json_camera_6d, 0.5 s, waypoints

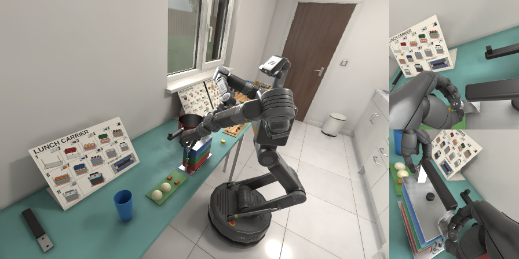R 87 1 1124, -11 93 35, -99 -6 -14, 17, tips 15 31 123, 23 61 124, 6 63 124, -10 40 64, -21 39 58. L -32 88 965, -8 75 66, 98 18 -8, 17, tips 16 -31 124, 23 -64 125, 6 -63 125, -10 -40 63, -21 -39 57. Base. Camera 764, 9 -85 -51
{"right": {"position": [0.087, 0.001, 1.124], "rotation": [0.105, 0.362, -0.926, -0.989, -0.062, -0.136], "gripper": 0.017, "thumb": [0.015, 0.031, 0.123], "index": [0.023, 0.061, 0.124], "middle": [0.006, 0.063, 0.124], "ring": [-0.010, 0.040, 0.064], "little": [-0.021, 0.039, 0.058]}, "left": {"position": [-0.032, 0.088, 0.965], "rotation": [0.177, -0.636, 0.751, 0.981, 0.178, -0.080], "gripper": 0.017, "thumb": [0.016, -0.031, 0.124], "index": [0.023, -0.064, 0.125], "middle": [0.006, -0.063, 0.125], "ring": [-0.010, -0.040, 0.063], "little": [-0.021, -0.039, 0.057]}, "base": [0.000, 0.000, 0.000]}

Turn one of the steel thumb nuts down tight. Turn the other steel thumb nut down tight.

{"right": {"position": [0.086, 0.000, 1.124], "rotation": [-0.185, 0.334, -0.924, -0.970, -0.213, 0.117], "gripper": 0.001, "thumb": [0.018, 0.056, 0.114], "index": [0.021, 0.050, 0.120], "middle": [0.005, 0.049, 0.118], "ring": [-0.010, 0.040, 0.059], "little": [-0.021, 0.040, 0.054]}, "left": {"position": [-0.034, 0.087, 0.966], "rotation": [0.452, -0.568, 0.688, 0.891, 0.322, -0.319], "gripper": 0.002, "thumb": [0.016, -0.043, 0.120], "index": [0.023, -0.059, 0.123], "middle": [0.006, -0.058, 0.123], "ring": [-0.010, -0.041, 0.058], "little": [-0.021, -0.040, 0.053]}, "base": [0.000, 0.000, 0.000]}
